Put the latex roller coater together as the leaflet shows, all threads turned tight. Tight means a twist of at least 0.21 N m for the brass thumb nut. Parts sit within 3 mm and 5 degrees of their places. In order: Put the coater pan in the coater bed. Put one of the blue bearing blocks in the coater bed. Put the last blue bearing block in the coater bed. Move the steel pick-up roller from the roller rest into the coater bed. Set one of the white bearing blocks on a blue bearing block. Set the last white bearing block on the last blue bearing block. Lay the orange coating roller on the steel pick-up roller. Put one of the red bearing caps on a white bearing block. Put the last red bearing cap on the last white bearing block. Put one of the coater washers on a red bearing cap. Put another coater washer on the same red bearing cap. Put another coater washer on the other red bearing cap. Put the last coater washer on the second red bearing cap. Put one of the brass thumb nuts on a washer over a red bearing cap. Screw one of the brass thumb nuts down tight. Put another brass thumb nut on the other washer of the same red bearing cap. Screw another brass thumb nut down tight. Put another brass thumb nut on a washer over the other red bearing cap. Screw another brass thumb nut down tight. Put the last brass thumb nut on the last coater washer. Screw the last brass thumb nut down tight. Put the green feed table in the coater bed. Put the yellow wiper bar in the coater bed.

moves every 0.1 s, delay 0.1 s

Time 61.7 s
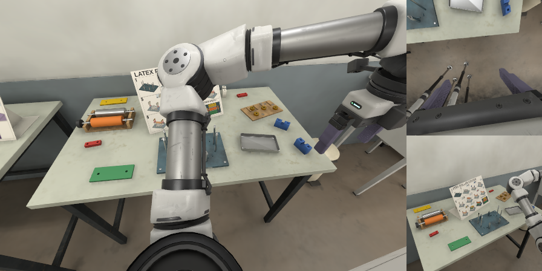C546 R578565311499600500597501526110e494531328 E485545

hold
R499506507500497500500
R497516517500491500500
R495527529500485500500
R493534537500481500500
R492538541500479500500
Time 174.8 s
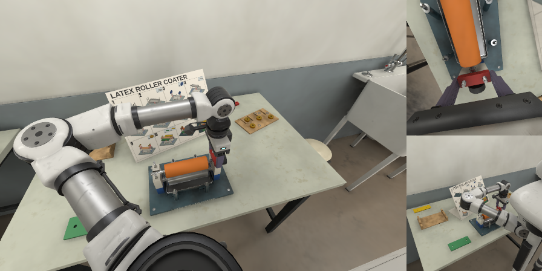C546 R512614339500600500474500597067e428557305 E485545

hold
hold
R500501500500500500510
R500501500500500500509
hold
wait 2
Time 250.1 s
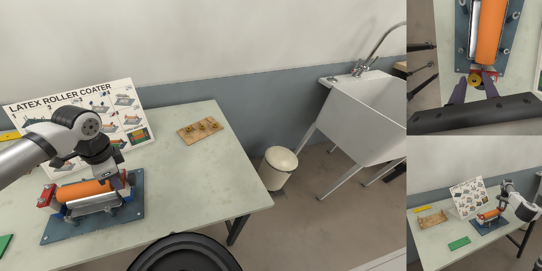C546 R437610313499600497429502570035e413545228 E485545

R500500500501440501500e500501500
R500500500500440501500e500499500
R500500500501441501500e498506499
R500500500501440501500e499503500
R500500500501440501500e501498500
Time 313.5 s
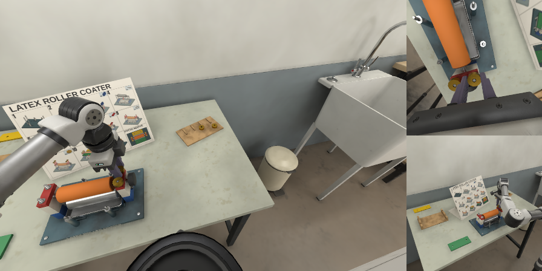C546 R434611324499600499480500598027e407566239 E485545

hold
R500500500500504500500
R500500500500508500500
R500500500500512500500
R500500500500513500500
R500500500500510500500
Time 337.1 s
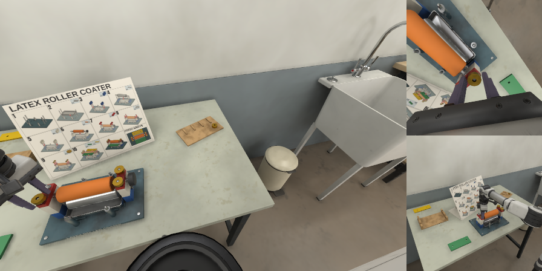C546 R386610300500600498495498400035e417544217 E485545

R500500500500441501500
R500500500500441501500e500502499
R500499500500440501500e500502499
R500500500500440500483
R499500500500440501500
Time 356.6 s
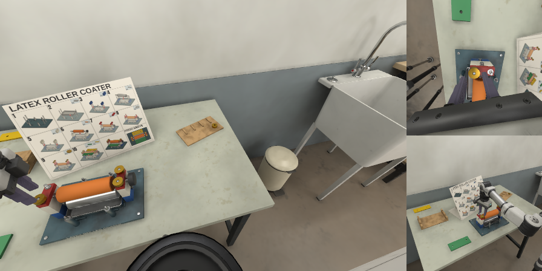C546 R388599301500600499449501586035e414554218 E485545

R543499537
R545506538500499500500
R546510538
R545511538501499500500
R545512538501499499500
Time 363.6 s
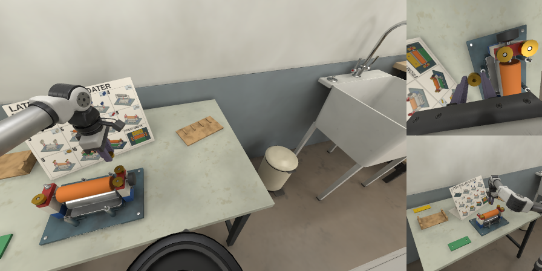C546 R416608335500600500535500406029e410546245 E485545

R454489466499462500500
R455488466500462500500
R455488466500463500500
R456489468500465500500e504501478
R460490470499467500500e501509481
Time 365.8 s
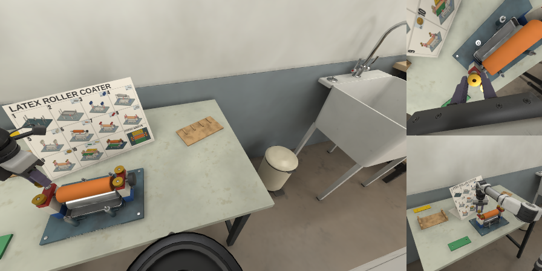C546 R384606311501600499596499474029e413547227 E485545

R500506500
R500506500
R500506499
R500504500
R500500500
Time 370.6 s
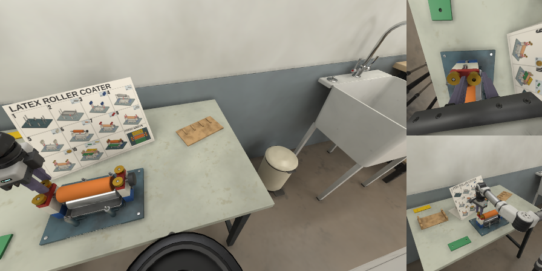C546 R384609311500600499439501579033e410559226 E485545

R500499500500441500500
R501500500500440500500
R500500500500440500500
R500500500500440501500
R500499500500440501500
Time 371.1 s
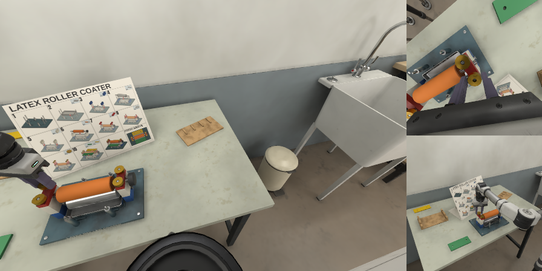C546 R384609311500600499401500488033e411554226 E485545

R500500500500440500500
R499500500500440500500
R499500500500441501500e502492500
R500500499500441501500
R500500500501440501500
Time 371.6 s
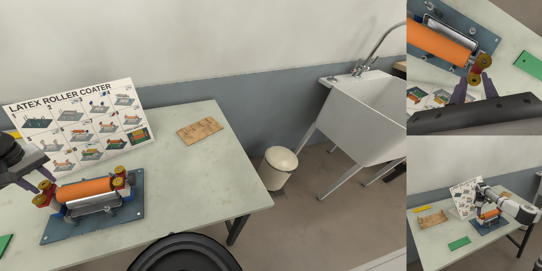C546 R383610310500600499461499408033e412550226 E485545

R500499500501440500500
R500500500500440500500
R500500500500440500500e502494502
R500500500500441500500e500500501
R500500500500441500500
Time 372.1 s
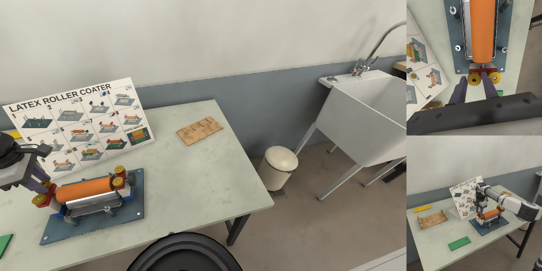C546 R383609310501600499560499420033e413545227 E485545

R500499500500440500485
R500500500500440501500e504487503
R500500500500444501500
R500500501500464500500
R500500500500485500500
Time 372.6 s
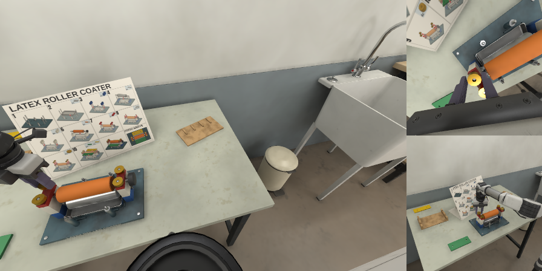C546 R383609311500600499600500500029e415540228 E485545

hold
hold
hold
hold
R500500500500523500500
R500500500500546500500
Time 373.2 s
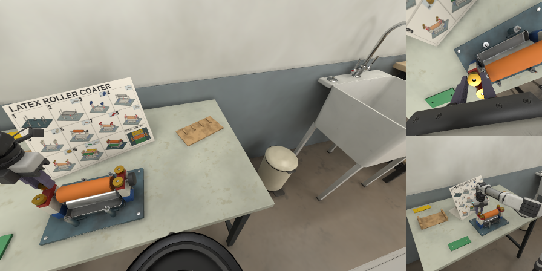C546 R383609310500600499600500493028e415540228 E485545

R500500500500559499500
R500500500500559499500
R500500500500559500500
R500500500500559500500e495516498
R500500500499560500500
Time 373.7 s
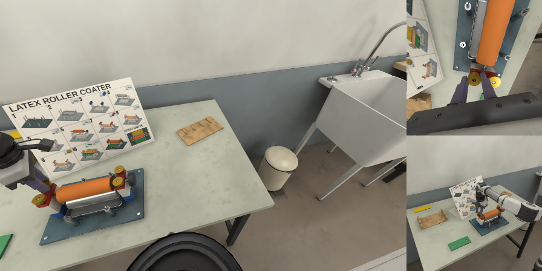C546 R383609311500600499545499411028e413548226 E485545

R500500500499560499500
R500500500500559499500
R500500500500559499500
R500500500500559500500
R500500500500560500500
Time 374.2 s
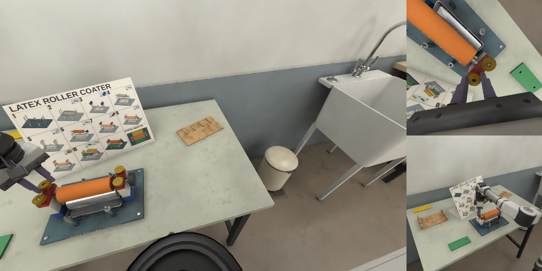C546 R383609311501600499446499416028e411554226 E485545

R500500500500560500500
R500500500500559500500
R500500500500559499500
R500500500500560499500
R500500499500560499500e498512500
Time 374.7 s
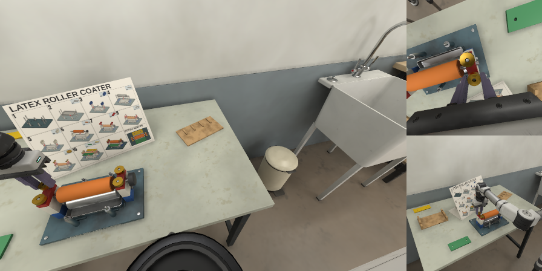C546 R383609311500600499400500504028e410558226 E485545

R500501499500559499500
R500501499500559499500
R500501499500559500500
R500501500499560500500
R500501500499560500500
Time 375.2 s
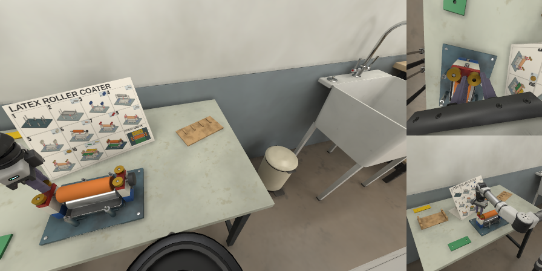C546 R383609311500600499453501588028e410562226 E485545

R500501499500559499500
R500501499500559499500
R500501499499560500500
R500501500500560500510
R500501500500559500505
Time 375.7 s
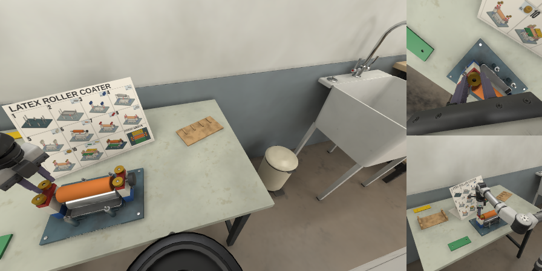C546 R383609311500600499543501590028e409565226 E485545

R500501499499552500500
R500501499499514500500
R500501500500471500500
R500499501500445500500e500500500
R500499500500440500500
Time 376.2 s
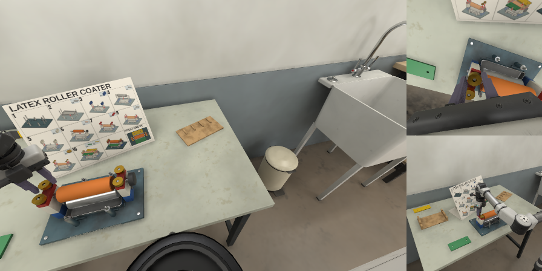C546 R383610311501600499554500584033e409566226 E485545

R500500500500440500500
R500500500500440501500
R501500500500440501500
R501500500500441500500
R500500500500441500500
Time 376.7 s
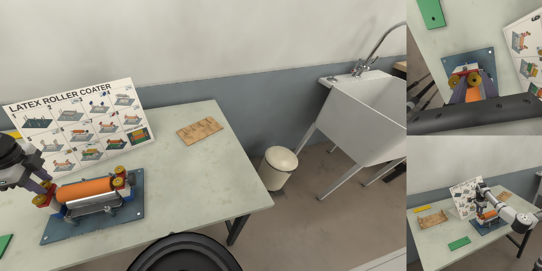C546 R384610311500600499454501589033e409563226 E485545

R499500500500440500500
R500500500500440500500
R500500500500440500500
R500500500500440501500
R500500500500440501500
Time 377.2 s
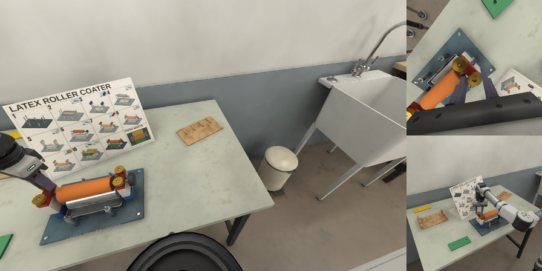C546 R383610311501600499401501515033e410560226 E485545

R500499500500440500500
R500499500500440500500
R500500500500441501500
R500500500500441501500
R500500500500440501500
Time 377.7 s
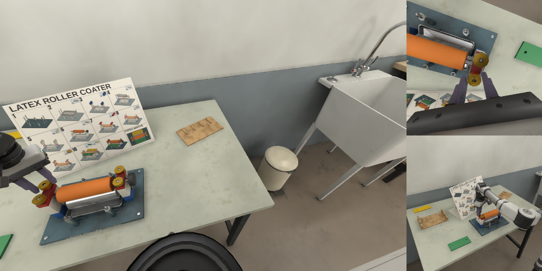C546 R384610311500600499445499416033e411554226 E485545

R500500500500440500500
R500500500501440500500
R500500500501440500500
R500500500500441501500
R500499500500441500500
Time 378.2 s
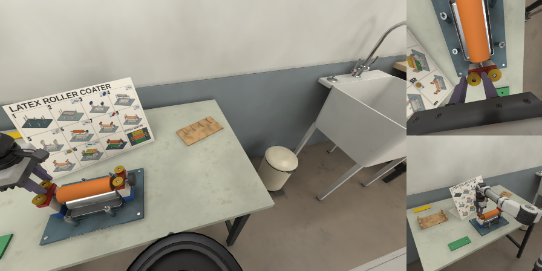C545 R383610311500600499545499411033e413548226 E485545

R500500500500440500500
R500500500500440500485e503489503
R500500501500441501500
R500500500500444500500
R500500500500463500500
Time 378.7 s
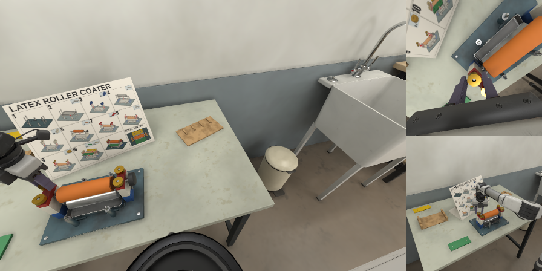C546 R383610311500600499600500492033e415541227 E485545

hold
R500500500
R500500500500500500500
hold
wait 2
R500500500500523500500
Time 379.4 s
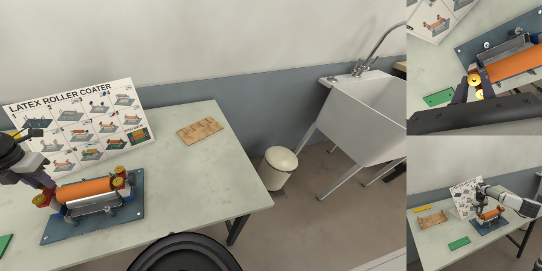C546 R383610310501600499600500506027e415541228 E485545

R500500500500546500500
R500500500500559500500
R500500500500560500500
R500500500500560500500e495517498
R500500500500560499500
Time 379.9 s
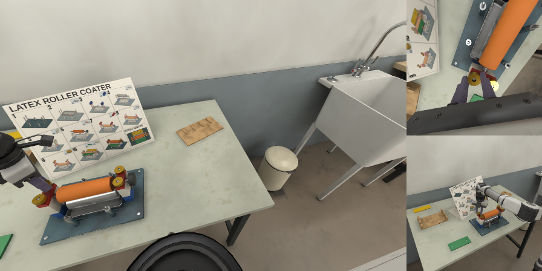C546 R383610311500600499564499424027e413547226 E485545

R500500500500560499500
R500500500499560500500
R500500500499559500500
R501500500499559500500
R500500500499560499500
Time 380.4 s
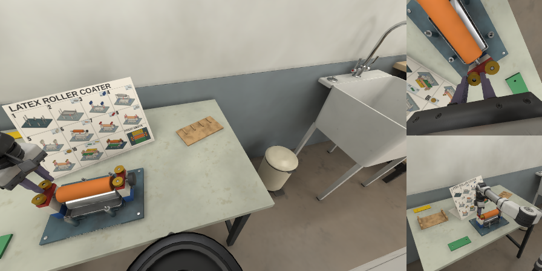C546 R383609311500600499467499406027e411553226 E485545

R500500500499560499500
R500500499499560500500
R500500499500560500500
R500500499500560500500
R500500499500560500500
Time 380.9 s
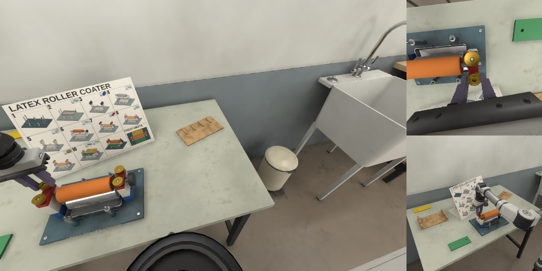C546 R383609311500600499402500482027e410558226 E485545

R500500499500560499500
R500500499499560499500
R500500499499560499500e498511501
R500501499499559499500
R500501499500559499500
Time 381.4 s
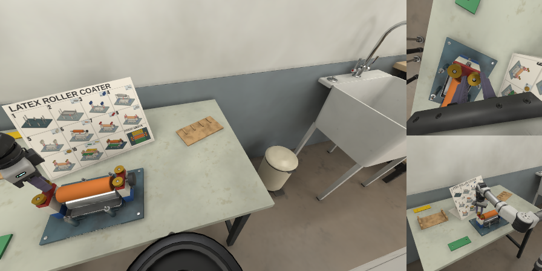C546 R383610311500600499435500576027e410563226 E485545

R500501499499560499500
R500501499499560499500
R500501499499560500500
R500501499499560500500
R500501499499560500510
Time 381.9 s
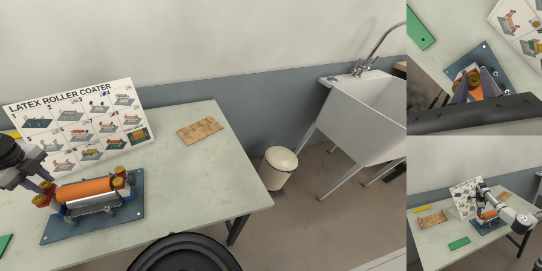C546 R383610311500600500523500597027e409565226 E485545

R500501499499560500506
R500501500499552500500
R500500501499514500500
R500500501500471500500
R500500500500446500500
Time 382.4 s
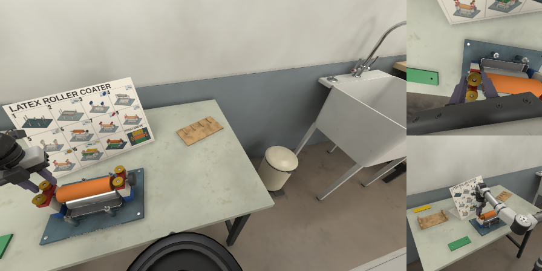C546 R383610311500600499570501571033e409566226 E485545

R500499500500440500500
R500499500500440500500e500499500
R501500500500440500500
R500501500500440500500
R500500500500440501500
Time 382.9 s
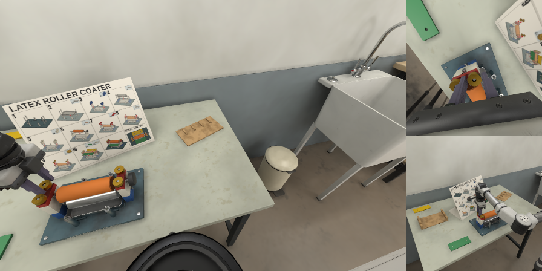C546 R383610311501600499474501597033e409564226 E485545

R500500500500440501500
R500500500500441500500
R500500500500441500500
R500500500500440500500
R500500500500440501500
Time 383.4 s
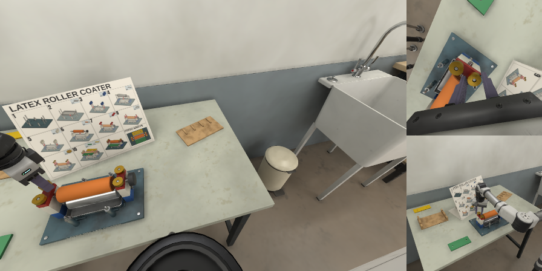C546 R384610311501600499403501526033e410561226 E485545

R500499500500440501500
R500499500500440500500
R500500500500440500500
R500500500500440500500
R500500500500441501500
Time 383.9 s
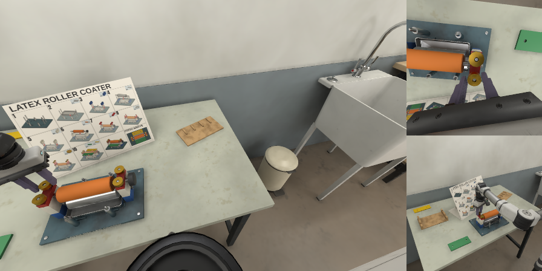C546 R384610311501600499429500429033e411556226 E485545

R500500500500441501500
R500500500500440501500
R500500500500440500500
R500499500500440500500
R500500500500440501500
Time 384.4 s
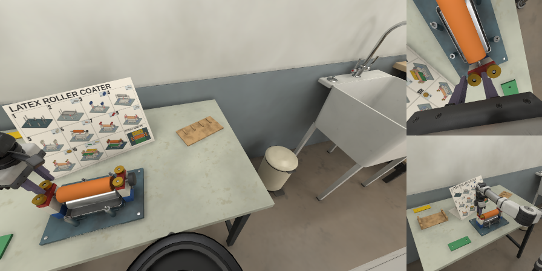C546 R384610311501600499525498403033e412550226 E485545

R500500500500440501500
R500500500500441500500e503490500
R499499500501441500485
R500500500500440501500
R500500500500444501500
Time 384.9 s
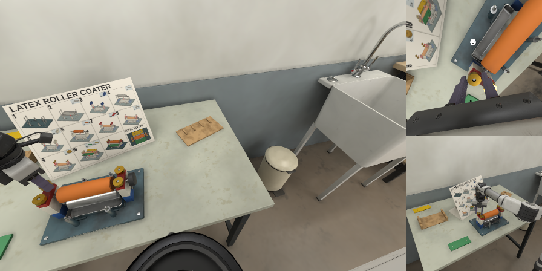C546 R383610310500600499596499473033e414544227 E485545

R501500500500464500500
R500500500500485500500
hold
R500500500
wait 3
R500500500500523499500
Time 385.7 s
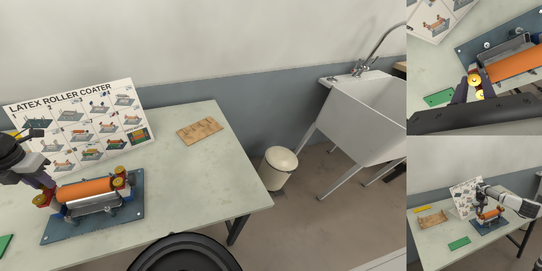C546 R383610311500600499600500506028e415541228 E485545

R500500500500546499500
R500500500500559499500e495518496
R500500500500560500500
R500500500500560499500
R500500500500560499500
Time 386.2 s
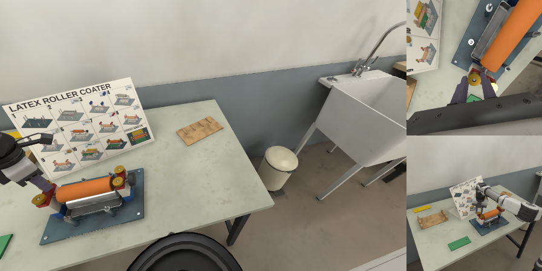C546 R383610311500600499572499430028e413548226 E485545

R500500500500560500500
R500500500500560500500
R500500500500560500500
R500500500500560500500
R500501500500560500500
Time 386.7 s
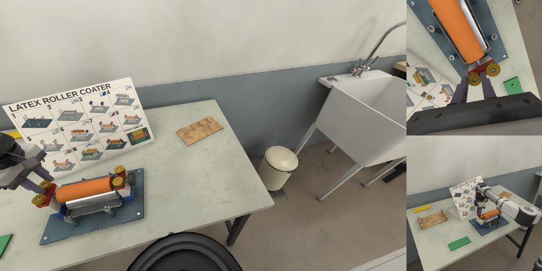C546 R383610311500600499476499403028e411554226 E485545

R500501500500560500500
R500501500499560500500e497513501
R500501500499559500500
R500501500500559499500
R500501500500560499500
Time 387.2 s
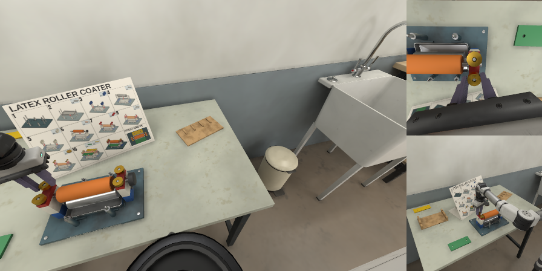C546 R383610311500600499404500472028e410559226 E485545

R500501500500560499500
R500501500500560499500
R500501500500560499500
R500501500500560499500
R501501500500560500500
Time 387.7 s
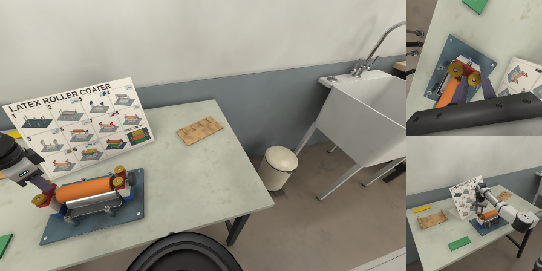C546 R383610311500600499428501569028e409562226 E485545

R501501500499560500500
R501501499499560500500
R500501499499560499500
R500501499499560499500
R501501499500560499510
